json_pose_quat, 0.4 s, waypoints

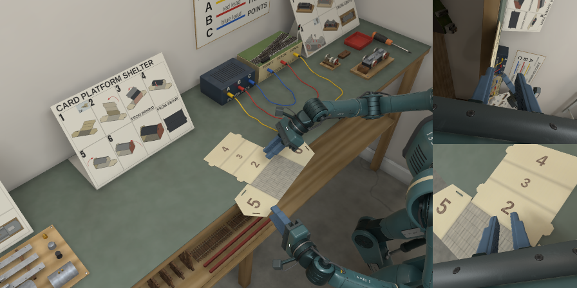R 546 47 913, 50 47 -72, 62 -78 -8, 19. L 439 249 887, 84 -54 0, -1 -1 100, 34. Base. Camera 245 936 1894, 34 -61 -71, -88 -47 -2
{"right": {"position": [0.546, 0.047, 0.913], "rotation": [0.157, -0.881, -0.293, -0.337], "gripper": 0.019}, "left": {"position": [0.439, 0.249, 0.887], "rotation": [0.620, 0.621, 0.336, 0.342], "gripper": 0.034}, "base": [0.000, 0.000, 0.000]}

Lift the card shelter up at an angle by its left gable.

{"right": {"position": [0.527, -0.020, 0.993], "rotation": [0.295, -0.839, -0.210, -0.406], "gripper": 0.029}, "left": {"position": [0.453, 0.220, 0.865], "rotation": [0.604, 0.606, 0.362, 0.368], "gripper": 0.023}}
